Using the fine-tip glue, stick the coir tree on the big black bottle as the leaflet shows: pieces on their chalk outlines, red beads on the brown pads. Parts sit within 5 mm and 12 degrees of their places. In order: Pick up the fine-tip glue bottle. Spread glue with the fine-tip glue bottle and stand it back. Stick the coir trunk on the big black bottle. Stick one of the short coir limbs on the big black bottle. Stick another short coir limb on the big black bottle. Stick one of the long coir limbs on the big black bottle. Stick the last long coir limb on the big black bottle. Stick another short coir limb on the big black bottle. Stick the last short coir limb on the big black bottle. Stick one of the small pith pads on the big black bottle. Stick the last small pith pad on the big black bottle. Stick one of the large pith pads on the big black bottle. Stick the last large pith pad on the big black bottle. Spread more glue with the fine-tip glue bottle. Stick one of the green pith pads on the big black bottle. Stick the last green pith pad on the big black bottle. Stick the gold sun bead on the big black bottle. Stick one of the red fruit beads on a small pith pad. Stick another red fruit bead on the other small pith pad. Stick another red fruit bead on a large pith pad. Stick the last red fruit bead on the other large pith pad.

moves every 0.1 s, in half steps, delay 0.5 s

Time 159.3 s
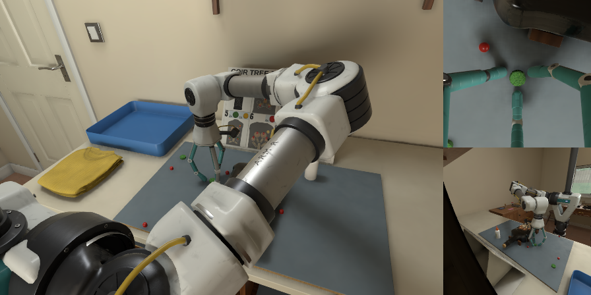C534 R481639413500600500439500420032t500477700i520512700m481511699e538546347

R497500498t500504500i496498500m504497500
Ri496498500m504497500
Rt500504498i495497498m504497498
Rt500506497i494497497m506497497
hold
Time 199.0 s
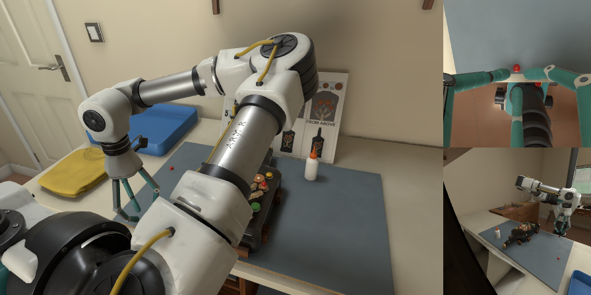C534 R436629371500600500561500421021t500483699i515509699m485508699e521537357

R498536499e501512506
R497526498e502510504
hold
hold
hold
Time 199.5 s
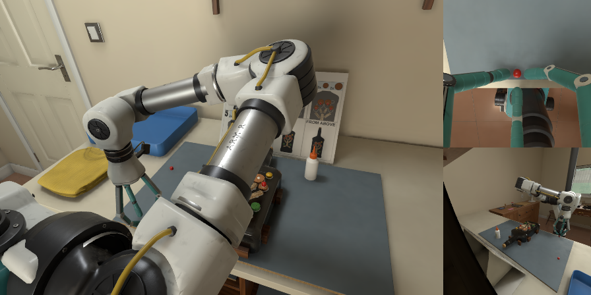C534 R436635371500600500561500421021t500483699i515509699m485508699e521539358

Rt500503500i498499500m502499500
Rt500505500i496498500m504498500
Rt500505500
Rt500505500i496498500m504498500
Rt500505500i496498500m504498500
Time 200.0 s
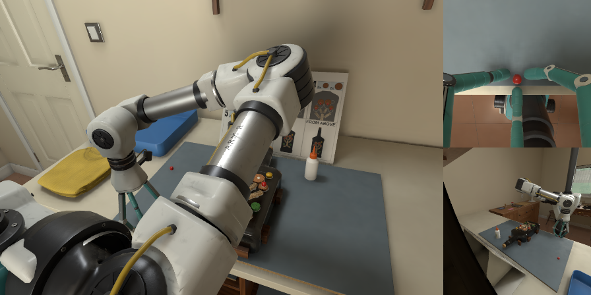C534 R436639371500600500561500421021t500483699i515509699m485508699e520541360

Rt500505500i496497500m504498500
R498500499t500503499i497498499m503498499
Rt500505498i493495497m507496497
hold
Ri494496497
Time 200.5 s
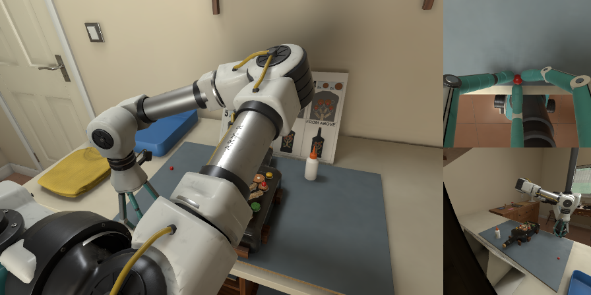C534 R436639371500600500561500421010t500490700i510507700m490506700e520541360

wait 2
R500482500
R506464502
R537442509
R574430518
R613426527
